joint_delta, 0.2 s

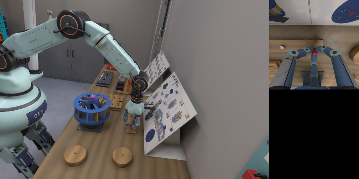R joints 0 47 75 0 51 114, 594 -4 41, -1 0 -100, -41 -91 1, 13, tips 0 -13 146, 13 7 146, -14 8 147. Torso joints 295. Base. Camera 607 -606 569, -4 88 -47, 98 12 14

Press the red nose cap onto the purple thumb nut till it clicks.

R501442535500523499487t500508496i489494494m511494494
